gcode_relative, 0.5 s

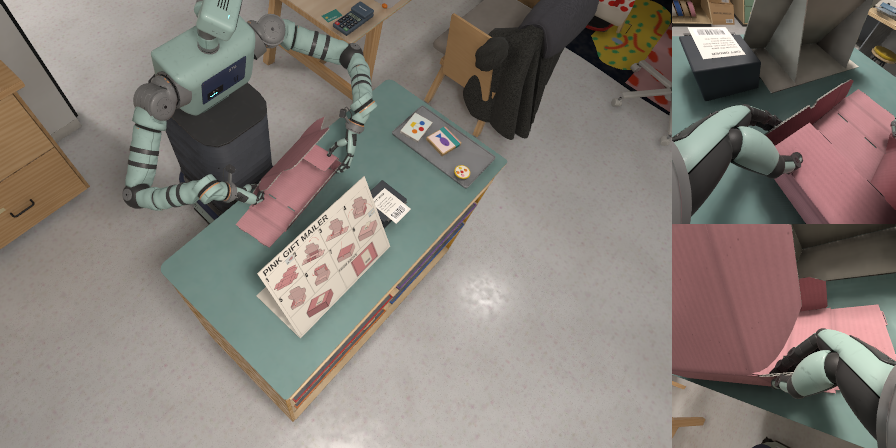R 467 -148 878, -31 81 -50, 90 8 -43, 0, tips 10 34 104, 18 40 104, 4 49 105. L 559 99 904, -44 -69 -58, -89 24 39, 50, tips 16 -29 103, 18 -92 103, 3 -92 105. Base. Camera 1184 -609 2239, -29 36 -89, 71 70 5

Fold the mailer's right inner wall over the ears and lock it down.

T1 G91 G1 X-0.1 Y-0.1 Z0.5 A0.0 B0.2 C0.0 S0.2
T2 G91 G1 X-3.0 Y1.2 Z-4.9 A-0.6 B-2.1 C0.7 S44.5
T2 M100 (index) -0.3 9.6 3.7
